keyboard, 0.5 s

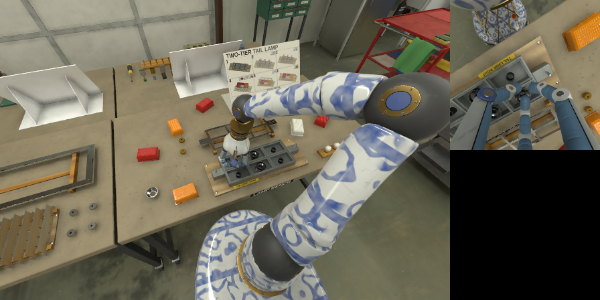R 26 593 398, -12 99 -4, -77 -6 63, 16, tips 0 -16 147, 14 8 147, -14 8 146. Base. Camera 1547, 0 79 61, 100 0 0

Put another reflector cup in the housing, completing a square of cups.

> a135 s34
